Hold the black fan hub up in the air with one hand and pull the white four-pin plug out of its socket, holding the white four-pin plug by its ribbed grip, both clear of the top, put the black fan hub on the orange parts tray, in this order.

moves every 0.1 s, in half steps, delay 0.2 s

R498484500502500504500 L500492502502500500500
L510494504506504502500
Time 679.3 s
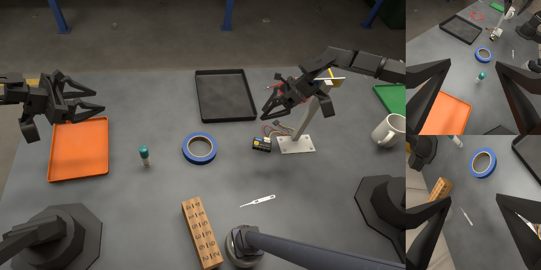C554 R553638367444579478527543586066 L450624359575555537551488415066

R496484498 L524500505510510504500
R496482496 L546510510520520513500
R494482492504498504500 L568522515529532519500
R494480488 L581530517537542523500
R493478486 L589536515543550526500
R493476484506498504500 L587534515545552526500
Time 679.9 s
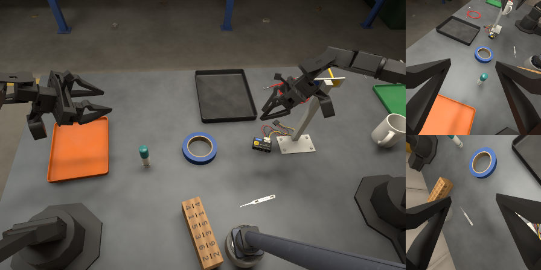C554 R553638366444580478526543586066 L457626360575557534541501409066

R493474482508496506500 L583530517547554526500
R493470480508494506500 L579524519547554526500
R493466476510494506500 L577520521549554524500
R495466474510494506500 L575518519549554522500
R495464470512492508500 L573518519549556520500
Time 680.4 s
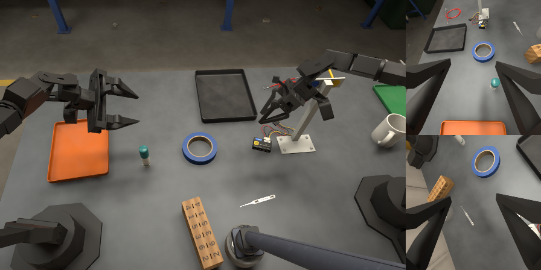C554 R551638363445580478524541588066 L474635363575562523501534406066

R495464468512492508500 L571516519549556518500
R497464466512490508500 L569514519549556518500
R499464464512490506500 L567514521549556516500
R503462462514488507500 L567514519547558516500
R505462464514488509500 L567514519548558514500
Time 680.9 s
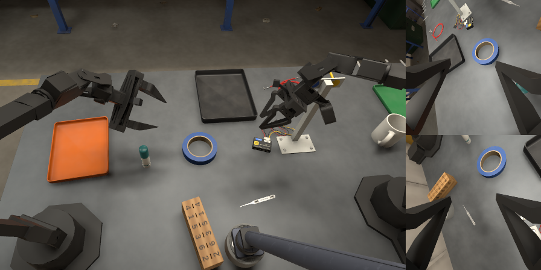C554 R550636358445581479519537591066 L488641365573567514460559430066

R507462464514488509500 L567514519548558512500
R509464466514488509500 L567514519550560510500
R513464466514488507500 L565514518550560510500
R515464467516488507500 L565512516550560510500
R519464467516486507500 L567512517548560508500
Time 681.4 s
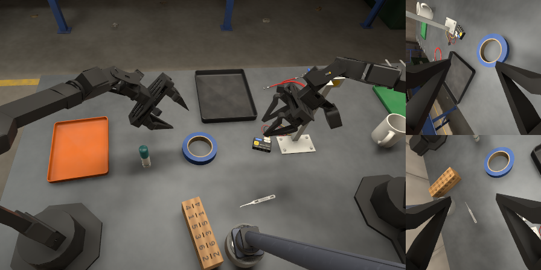C554 R551633351445581480510530595066 L500646367570571506432569474066

R521464469514486509500 L569512517548560506500
R523466471514486509500 L569512519548560506500
R527466473514488507500 L569512519548560504500
R529468475512488506500 L569512519548562504500
R531468475512488506500 L569512519548562502500
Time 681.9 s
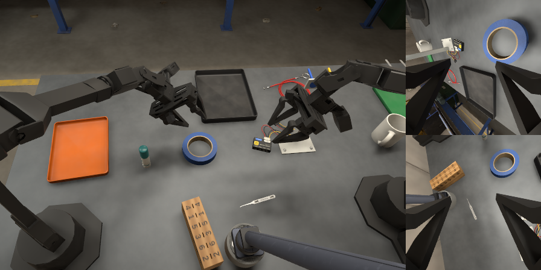C554 R555630345445582482501522597066 L512652370566575500428564527066

R531470479512490506500 L569512517546564502500
R529470481510492506500 L572512515544562502500
R527474483510492504500 L574512515544564502500
R527476483508492504500 L577512515544564500500
R525478485508492504500 L579514515544564500500
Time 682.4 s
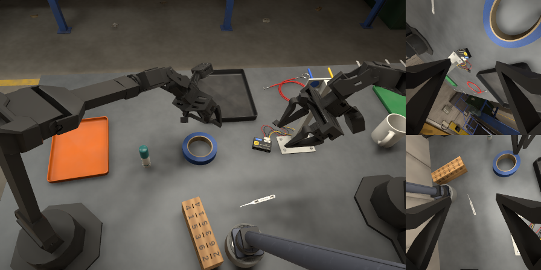C554 R560627342445582484495516599066 L525657372562578495448546572066

R523478487 L583514517544564498500
R520478489506494504500 L585516517544564498500
R518480491 L589516517542564496500
R516482491504496504500 L589516515540562495500
R514482493 L583512515534552495500
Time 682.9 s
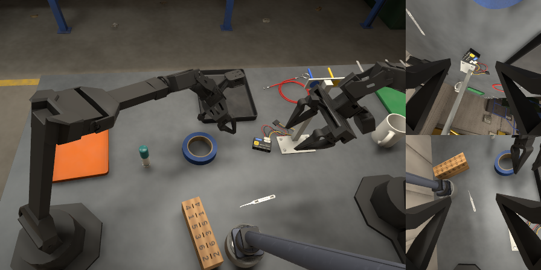C554 R564625340446583485491512599066 L540663375558581491488520597066

R512484492 L570508513528540495500
R510484494504498504500 L550498510518526497500
L530490507512514496500
hold
hold
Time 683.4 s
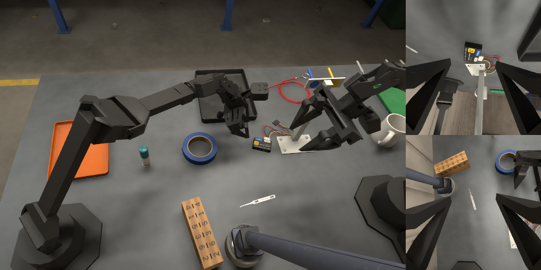C554 R566625339446583485490511599066 L553669377555583488518501598066

L510482504504502496496
L516490503504504496500
L524504499506506496500
L536524493508510496500
L548540488510512494500
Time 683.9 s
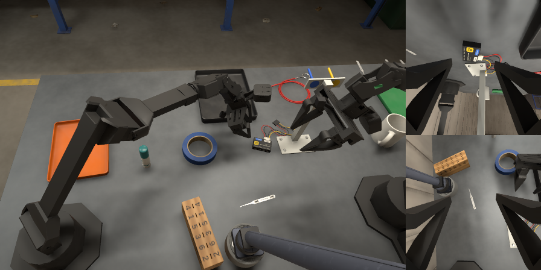C554 R566624339446583485489511599066 L554670378555583489520500598062

L552542490510510494500
L548538492510508492500
L540524497
L530514503506502490500
L522500505
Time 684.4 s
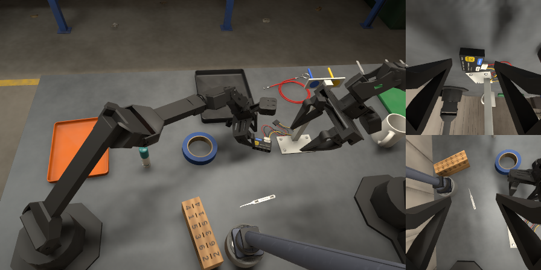C554 R566624339446583485489511599066 L561681375554583488527497596062

hold
hold
hold
L508474498502500496488
L506468494504498498460
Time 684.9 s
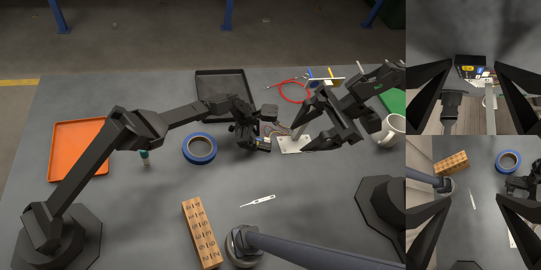C554 R566625339446583485489511599066 L562685375556582489527495596062

L504468494504498498460
L504466496504500498460
L506466496504502496460
L506466496504502496500
hold
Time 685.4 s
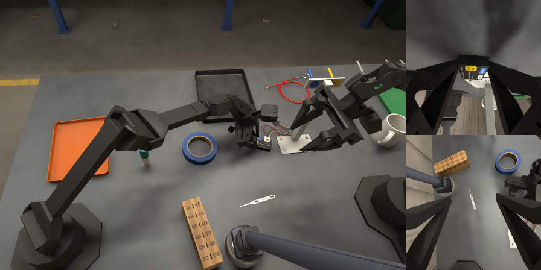C554 R566625339446583485489511599066 L562685375555583489526496597039

hold
R498488498502498506474 L504452494
R494488500504496506500 L498434494
R488492506506496506500 L486402493
R480496509508494504500 L472368499506504494500
R469502515512492504500 L451348514512514490500
R459502520516490507500 L427352529521528487500
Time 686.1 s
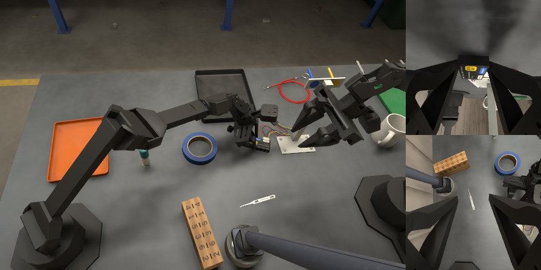C554 R565625340446583486487509599040 L560680373553584488527497596039

R449502524522488509500 L413372529529546485500
R443504528526484509500 L409390515533558483500
R439506528530482509500 L420400487535564481500
R439506530530482507500 L433408461537568481500
R443504528528484507500 L444412442537570481500
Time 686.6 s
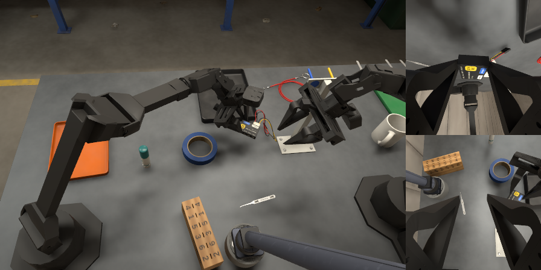C554 R557629344445583492478495597040 L544664376554583484555480581039

R447502526524486507500 L448414434537570481500
R453498522520488509500 L449418428537568481500
R459496518514492509500 L451420426535562483500
R468492513510494506500 L458428432529550485500
R474490509508496506500 L470436441520538489500
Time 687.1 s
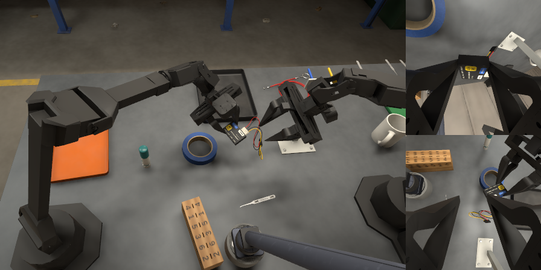C554 R548632349444583499469481593040 L533654364552583478583459538039

L481450461
R486484503 L491462478508510494500
L496468490
hold
L500468496504502494500
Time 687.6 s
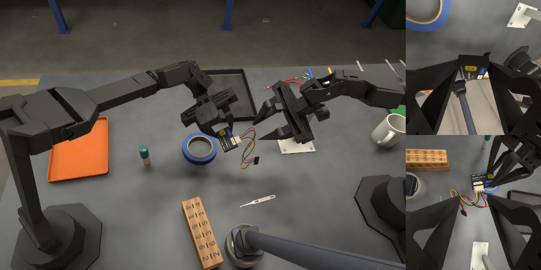C554 R546633350443582500468478592040 L529650357550583475587454521039

hold
hold
hold
hold
hold
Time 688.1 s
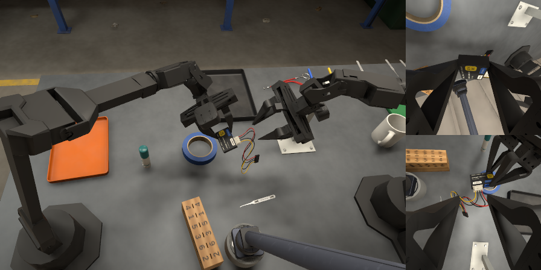C554 R546633350443582500468478592040 L529650357550583475587454520039

hold
R488494506502496504495
R482508511502494504500
R473526517500490506500
R465542525498490506500
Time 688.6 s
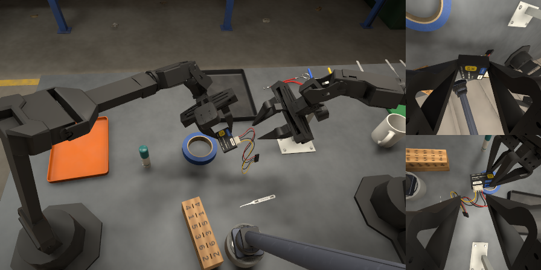C554 R545635350444583499466478591035 L529650357550583475587454520039

R459550522498492506500
R457552518
R462538511498498506500
R466522507
hold
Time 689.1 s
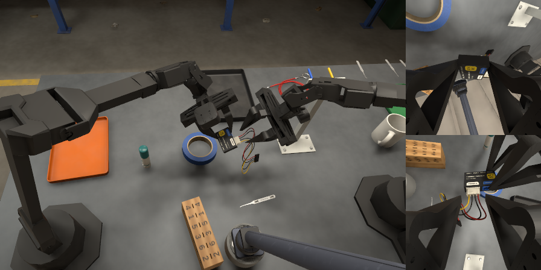C554 R539646353443582495461479590035 L529650357550583475587454520039

R482492505
hold
hold
hold
hold
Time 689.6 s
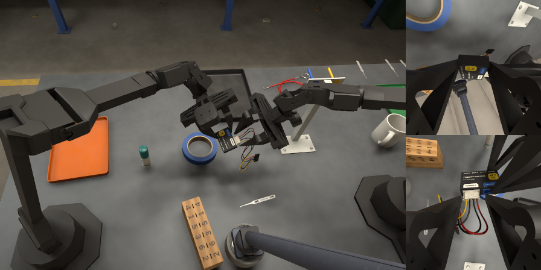C554 R537649353443582494461479590035 L529650357550583475587454520039

hold
hold
R490482502502500506465
hold
hold
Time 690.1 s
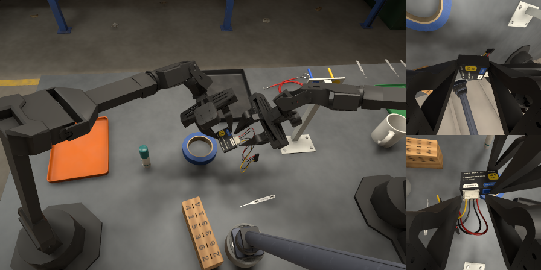C554 R537649353443582494461479590033 L529650357550583475587454520039

hold
hold
hold
hold
hold
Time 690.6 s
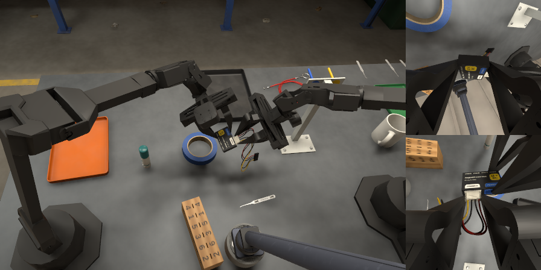C554 R537649353443582494460479589022 L528650357550583475587454520039

R499478516502502504500 L496476502504502496500
R505474528 L488484508504502498500
R509472540502502502500 L482488511506504500500
R510472550500500500500 L473494515506504502500
R510472556500498500500 L469498517508506504500
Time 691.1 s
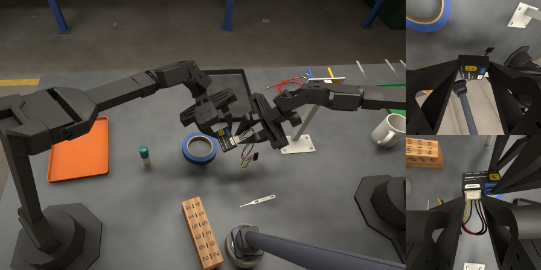C554 R537648353443582493460480589022 L528649357550583475586454521039

R510474558500500500500 L467500519
R514474557504510504500
R516474555508520508500 L467502517
R520474555512528512500
R524472551514530513500 L469502513
